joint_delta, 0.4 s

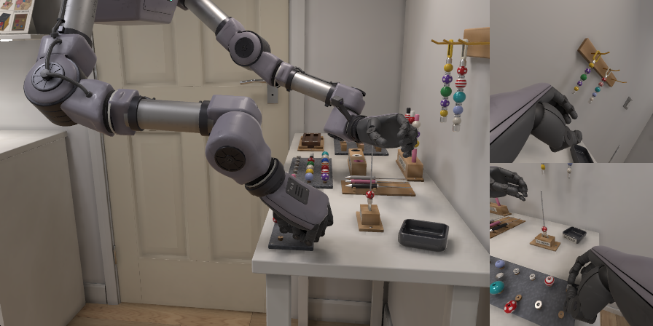R joints -4 37 91 61 -52 3, 450 -410 22, -5 44 -90, 100 -4 -7, 0, tips 15 36 108, 22 55 110, 5 44 68, -12 41 61, -27 39 55. L joints 42 -17 27 100 -43 -51, 619 -186 142, 0 -98 -19, -95 6 -29, 21, tips 15 -29 125, 22 -65 126, 5 -65 125, -12 -65 122, -32 -65 109. Torso joints 620. Base. Camera 481 -1140 338, -17 95 -25, 99 17 -2

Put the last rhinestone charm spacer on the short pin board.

R504490486498503487500t500502499i500497499m500500500r500500500l500500500 L499500501499500501499t500499500i500500500m500500500r500500500l500500500 B500500500
